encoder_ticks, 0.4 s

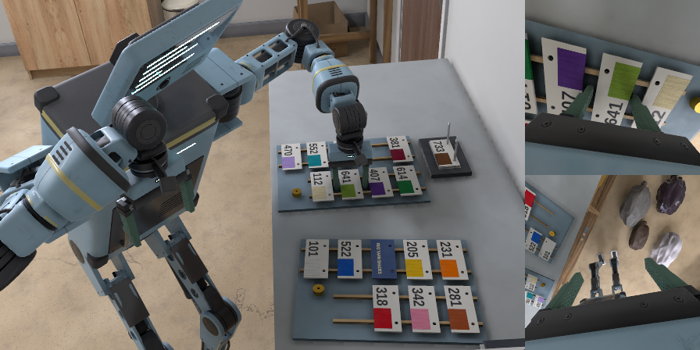R joints 141 37 -70 106 -60 115 -101, 398 -167 363, 0 0 -100, 0 -100 0, 110. L joints 98 102 -88 130 81 -73 -15, 301 468 22, 1 0 -100, -69 -72 -1, 66. Torso joints 396. Base. Camera 1186 -592 1088, -61 52 -59, 69 71 -9
3647,2468,1251,3257,1362,3358,904,110,3158,3207,1042,3522,2969,1213,1879,66,396,0,0,2048

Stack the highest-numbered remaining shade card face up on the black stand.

3647,2468,1251,3257,1362,3358,904,110,3157,3208,1042,3522,2971,1213,1878,48,396,0,0,2048
